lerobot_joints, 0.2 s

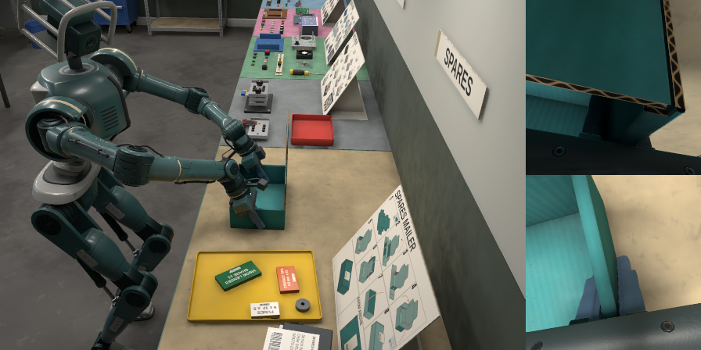R joints 94 36 -118 88 -115 50 -112, 599 -203 22, 47 -1 -88, -2 -100 0, 10. L joints 64 16 -73 79 -142 78 -119, 597 47 23, 49 0 -87, -1 100 0, 10. Torso joints 349. Base. Camera 691 -1364 944, -6 84 -54, 100 7 0
{"right_j1.pos": 93.8, "right_j2.pos": 36.0, "right_j3.pos": -117.9, "right_j4.pos": 87.9, "right_j5.pos": -114.6, "right_j6.pos": 49.7, "right_j7.pos": -112.4, "right_grip.pos": 9, "left_j1.pos": 63.6, "left_j2.pos": 15.6, "left_j3.pos": -73.3, "left_j4.pos": 79.1, "left_j5.pos": -142.2, "left_j6.pos": 78.5, "left_j7.pos": -118.7, "left_grip.pos": 9, "t1.pos": 349.1, "forward.pos": 0.0, "left.pos": 0.0, "turn_left.pos": 0.0}

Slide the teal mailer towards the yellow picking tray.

{"right_j1.pos": 92.5, "right_j2.pos": 34.3, "right_j3.pos": -117.4, "right_j4.pos": 81.4, "right_j5.pos": -112.9, "right_j6.pos": 47.9, "right_j7.pos": -115.9, "right_grip.pos": 22, "left_j1.pos": 65.2, "left_j2.pos": 11.5, "left_j3.pos": -73.4, "left_j4.pos": 71.0, "left_j5.pos": -141.6, "left_j6.pos": 74.9, "left_j7.pos": -121.4, "left_grip.pos": 22, "t1.pos": 348.7, "forward.pos": 0.0, "left.pos": 0.1, "turn_left.pos": 0.0}
